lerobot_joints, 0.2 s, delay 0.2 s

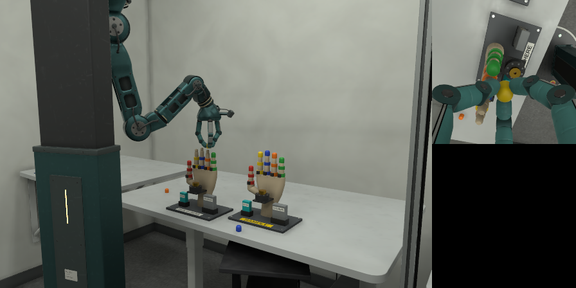R joints 49 6 128 10 -95 167, 323 -252 272, -1 -1 -100, -85 53 1, 13, tips 0 -14 152, 13 8 152, -13 8 152. Torso joints 790. Base. Camera -947 -744 459, 93 34 -14, 34 -94 0
{"j1.pos": 48.8, "j2.pos": 5.8, "j3.pos": 127.8, "j4.pos": 10.1, "j5.pos": -95.0, "j6.pos": 167.2, "grip.pos": 9, "thumb_x.pos": 0.0, "thumb_y.pos": -13.9, "thumb_z.pos": 151.8, "index_x.pos": 13.5, "index_y.pos": 7.8, "index_z.pos": 151.8, "middle_x.pos": -13.2, "middle_y.pos": 7.6, "middle_z.pos": 152.3, "t1.pos": 789.9, "forward.pos": 0.0, "left.pos": 0.0, "turn_left.pos": 0.0}

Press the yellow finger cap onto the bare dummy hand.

{"j1.pos": 36.4, "j2.pos": 4.1, "j3.pos": 130.3, "j4.pos": 10.8, "j5.pos": -95.7, "j6.pos": 167.4, "grip.pos": 0, "thumb_x.pos": 0.0, "thumb_y.pos": -4.1, "thumb_z.pos": 146.9, "index_x.pos": 0.5, "index_y.pos": 0.6, "index_z.pos": 144.9, "middle_x.pos": 0.6, "middle_y.pos": -0.5, "middle_z.pos": 144.4, "t1.pos": 789.9, "forward.pos": 0.0, "left.pos": 0.0, "turn_left.pos": 0.0}
